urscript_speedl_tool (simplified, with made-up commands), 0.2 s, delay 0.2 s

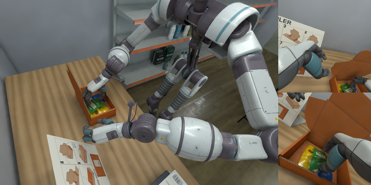R -169 720 574, -10 99 -7, -83 -13 -55, 52, tips 21 22 153, 30 94 155, 6 95 154. L -115 602 334, -51 62 59, 75 -2 67, 39, tips 21 -28 153, 30 -88 154, 5 -88 154. Base. Camera 1562, 10 73 68, 99 -14 0

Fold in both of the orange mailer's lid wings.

right: speedl(in_tool([-0.001, -0.009, -0.141, 0.00, 0.00, 0.00]), a=5)
right: rq_move(143)
right: set_thumb([0.000, 0.000, 0.000])
right: set_index([0.000, 0.000, 0.000])
right: set_middle([0.000, 0.000, 0.000])
left: speedl(in_tool([0.000, 0.000, 0.000, 0.00, 0.00, 0.00]), a=5)
left: rq_move(170)
left: set_thumb([0.000, 0.000, 0.000])
left: set_index([0.000, 0.000, 0.000])
left: set_middle([0.000, 0.000, 0.000])
set_base([0.000, 0.000, 0.00])
